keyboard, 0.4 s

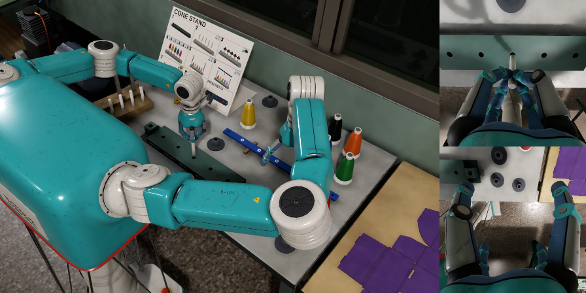R 173 775 692, -1 100 -1, 8 -1 -100, 126, tips 0 -73 123, 72 0 123, 0 72 123, -72 0 123. L -99 986 985, 0 100 0, 100 0 7, 5, tips 0 8 123, 9 0 122, 0 -10 123, -10 0 123. Base. Camera 1116, -1 72 69, 100 1 0

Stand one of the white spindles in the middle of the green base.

L> a1 f10 k1 j1 x5 index 0 0 1 ring -1 0 0
